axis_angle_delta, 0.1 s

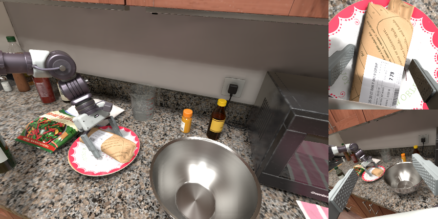R 406 -94 382, 37 93 -7, 93 -37 -2, 104. L 434 480 27, 24 -42 -87, -87 -49 0, 104. Camera 336 12 464, 50 69 -53, 83 -56 5

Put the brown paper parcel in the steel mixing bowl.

right position: 0.0 0.0 0.0; rotation: 0.74 -0.67 0.05 0.1
left position: 0.0 0.0 0.0; gripper: 6.4
